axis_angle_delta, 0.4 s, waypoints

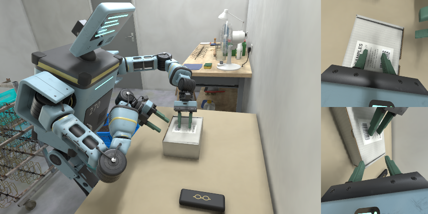R 438 -42 966, 78 6 -63, 62 5 78, 59. L 527 39 918, 1 -61 -79, -100 0 -2, 40. Base. Camera 663 -791 1452, -26 86 -45, 97 25 -8

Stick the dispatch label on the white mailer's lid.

right position: 1.7 -6.8 2.0; rotation: -0.06 0.98 -0.17 12.3; gripper: 8.9
left position: 0.0 0.0 1.0; rotation: 0.26 0.70 -0.67 0.3; gripper: 6.0
base: 0.0 0.0 0.0
